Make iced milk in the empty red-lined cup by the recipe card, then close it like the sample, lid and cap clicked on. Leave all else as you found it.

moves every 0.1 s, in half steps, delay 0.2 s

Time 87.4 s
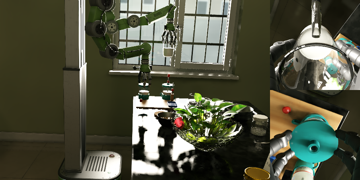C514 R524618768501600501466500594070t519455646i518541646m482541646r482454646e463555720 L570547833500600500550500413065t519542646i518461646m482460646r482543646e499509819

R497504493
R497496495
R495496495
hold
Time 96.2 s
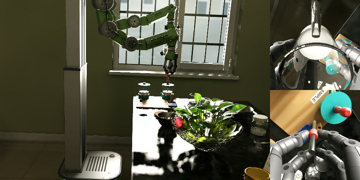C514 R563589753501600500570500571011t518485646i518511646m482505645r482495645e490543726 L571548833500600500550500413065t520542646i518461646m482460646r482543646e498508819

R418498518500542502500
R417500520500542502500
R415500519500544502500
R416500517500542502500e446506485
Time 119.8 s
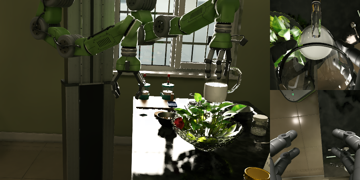C514 R497573525500600500600500492061t518462647i518538647m482538647r482462647e435533565 L581548519500600500443500418065t520542646i518461646m482460646r482543646e536509578

Li501547483m501547483r501451483
L492498500i501547483m501547482r501451483
L483506492i501547483m501547482r501451483
L470524481500498500500i501547483m501547482r501451483e489514493
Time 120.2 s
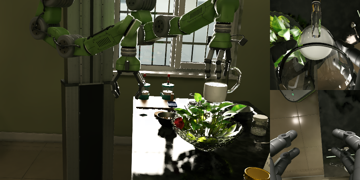C514 R497573525500600500600500492061t518462647i518538647m482538647r482462647e435533565 L580547519500600500443500418065t520542646i518461646m482460646r482543646e536509578

Re502498499 L457544472500496500500i501547483m501547483r501451483e484528490
L446560467500496500500i501547483m501547483r501451483
L443564464498496500500i501547483m501547483r501451483
L441566464498496500500i501547483m501547483r501451484
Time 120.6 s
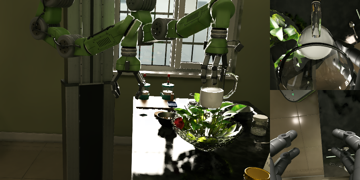C514 R497573525500600500600500492061t518462647i518538647m482538647r482462647e435533565 L575554515500600500444500417065t520542646i518461646m482460646r482543646e534512577

L441568464500496500500i501547483m501547482r501451483
L441570462500496500500i501547483m501547482r501451483
L443570462498496500500i501547483m501547483r501451483
L450570468498496500500i501547483m501547483r501451483
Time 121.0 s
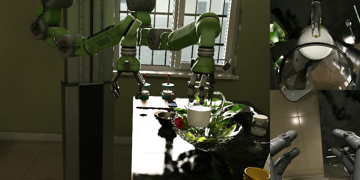C514 R497573525500600500600500492061t518462647i518538647m482538647r482462647e435532565 L561572505500600501447500415065t520542646i518461646m482460646r482543646e528526573

L459574474498496500500i501547483m501547483r501451484
L473580483i501547483m501547483r501451484
L487588495i501547483m501547483r501451484
L496588501i501547483m501547483r501451483
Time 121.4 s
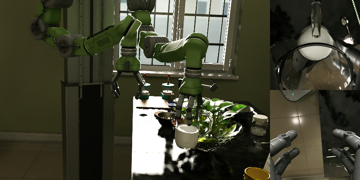C514 R497573525500600500600500492061t518462647i518538647m482538647r482462647e435533565 L552590498500600501449500414065t520542646i518461646m482460646r482543646e525534570

L499586504i501547483m501547482r501451483
L501574502i501547483m501547483r501451484
L500558502i501547483m501547483r501451484
L500540502i501547483m501547483r501451484
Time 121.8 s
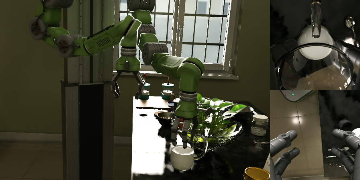C514 R497573525500600500600500492061t518462647i518538647m482538647r482462647e435533565 L551608498500600501449500414065t520542646i518461646m482460646r482543646e524538570

L499526504i501547483m501547482r501451483
L500512502i501547483m501547483r501451484
L500504502i501547483m501547483r501451484
L500500502i501547483m501547483r501451484
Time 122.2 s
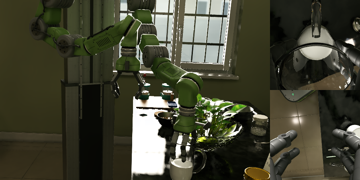C514 R497573525500600500600500492061t518462647i518538647m482538647r482462647e435533565 L551620498500600500449500414065t520542646i518461646m482460646r482543646e525541569

Li501547483m501547483r501451484
Li501547483m501547483r502451484
Li502547483m501547483r502451483
Li502547483m501547483r502451483
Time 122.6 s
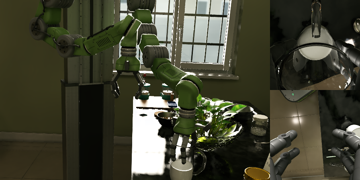C514 R497573525500600500600500492061t518462647i518538647m482538647r482462647e435532565 L551620498500600500449500414065t520542646i518461646m482460646r482543646e525541569

L497498503i502547483m501547483r502451484
L497502503i502547483m501547483r502451484
Li502547483m501547483r502451483
L499502504i502547483m501547483r502451483
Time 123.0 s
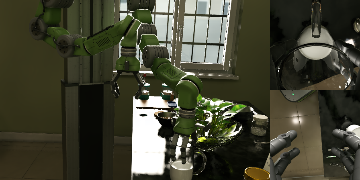C514 R497573525500600500600500492061t518462647i518538647m482538647r482462647e435533565 L551620498500600500449500414065t520542646i518461646m482460646r482543646e525541569

Li502547483m502547483r502451483
Li502547483m502547483r502451483
L500494502i502547483m502547483r502451483
Li502547483m502547483r502451483
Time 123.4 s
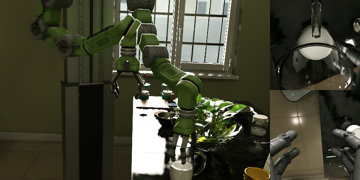C514 R497573525500600500600500492061t518462647i518538647m482538647r482462647e435533565 L551621497500600500449500414065t520542646i518461646m482460646r482543646e525541569

Li502547483m502547482r502451483
Li502547483m502547483r502451484
Li502547483m502547483r502451484
L498494501i502547483m502547483r502451484
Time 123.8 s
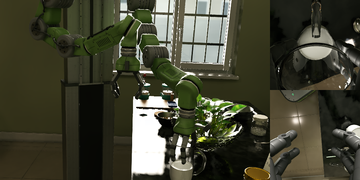C514 R497573525500600500600500492061t518462647i518538647m482538647r482462647e435533565 L551620498500600500449500414065t520542646i518461646m482460646r482543646e525541569

Li502547483m502547483r502451484
Li502547483m502547482r502451483
Li502547483m502547482r502451483
L500498502t499479497i501532492m501533492r501466493
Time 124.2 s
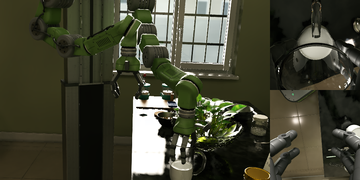C514 R497573525500600500600500492061t518462647i518538647m482538647r482462647e435533565 L551620498500600500449500414065t520542646i518461646m482460646r482543646e525541569

Lt500495500i500508500m500508500r500492500
Lt500501500i500499500m500499500r500501500
Lt500501500i500499500m500499500r500501500
Lt500501500i500498500m500498500r500501500
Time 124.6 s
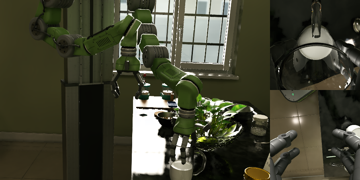C514 R497573525500600500600500492061t518462647i518538647m482538647r482462647e435532565 L551620497500600500449500414067t520543647i518460647m482459647r482544647e525541569

Lt500501500i500498500m500498500r500501500
Lt499506500i500491500m500492500r500505500
Lt499512500i500487500m500487500r500512500
Lt499518499i500483500m500484500r500518499
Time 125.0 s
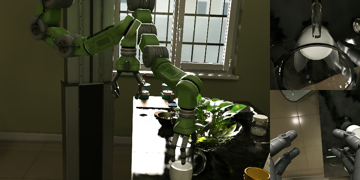C514 R497573525500600500600500492061t518462647i518538647m482538647r482462647e435533565 L551620497500600500449500414072t520546647i518458647m482457647r482547647e525541569

Lt499512500i500486500m500487500r500512500
Lr500505500
hold
Lt500499500
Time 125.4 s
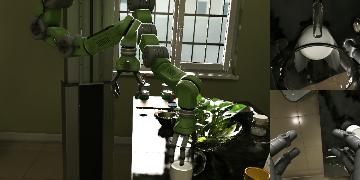C514 R497573525500600500600500492061t518462647i518538647m482538647r482462647e435533565 L551620498500600500449500414104t519562646i518442647m482442647r482562646e525541569

hold
hold
L499494504
L499484504
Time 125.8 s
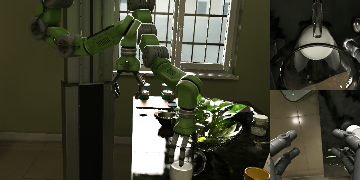C514 R497573525500600500600500492061t518462647i518538647m482538647r482462647e435533565 L551620498500600500449500414107t518561647i518438647m482439647r482562647e525541569

L500464502
L498444501
L497432505
L496428509
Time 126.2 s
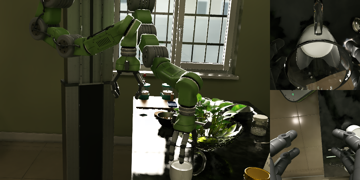C514 R497573525500600500600500492061t518462647i518538647m482538647r482462647e435533565 L551617498500600500449500414107t518561647i518438647m482439647r482562647e525540570

L494426517
L491426522
L490428526
L490438524
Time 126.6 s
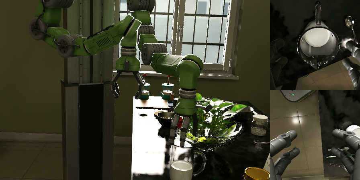C514 R497573525500600500600500492061t518462647i518538647m482538647r482462647e435532565 L550599500500600499449499414107t518561647i518438647m482439647r482562647e523538574

L492456519
L495474513
L499488506
hold
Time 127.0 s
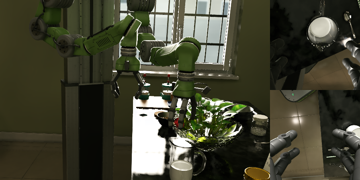C514 R497573525500600500600500492061t518462647i518538647m482538647r482462647e435532565 L548588505500600499449499414107t518561647i518438647m482439647r482562647e522535577

hold
hold
L497498503
hold
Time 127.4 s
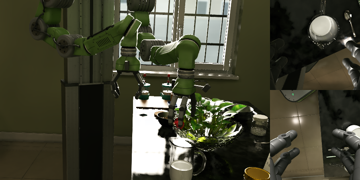C514 R497573525500600500600500492061t518462647i518538647m482538647r482462647e435533565 L548587505500600500449500414107t518561647i518438647m482439647r482562647e522535577

hold
hold
hold
hold
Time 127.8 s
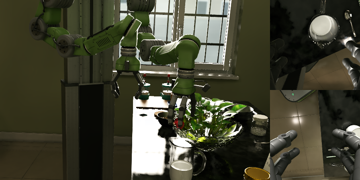C514 R497573525500600500600500492061t518462647i518538647m482538647r482462647e435533565 L548587505500600500449500414107t518561647i518438647m482439647r482562647e522535577

hold
hold
hold
hold
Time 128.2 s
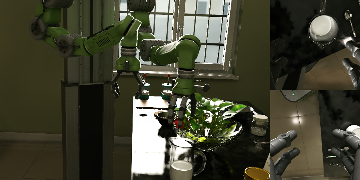C514 R497573525500600500600500492061t518462647i518538647m482538647r482462647e435533565 L548587505500600500449500414107t518561647i518438647m482439647r482562647e522535577

hold
hold
hold
hold
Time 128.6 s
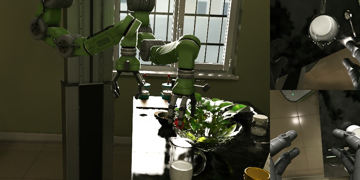C514 R497573525500600500600500492061t518462647i518538647m482538647r482462647e435533565 L548587505500600500449500414107t518561647i518438647m482439647r482562647e522535577

hold
hold
hold
hold
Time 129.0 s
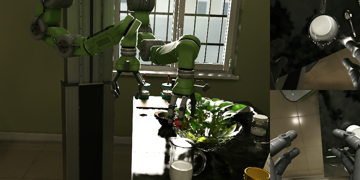C514 R497573525500600500600500492061t518462647i518538647m482538647r482462647e435533565 L548587505500600500449500414107t518561647i518438647m482439647r482562647e522535577

done
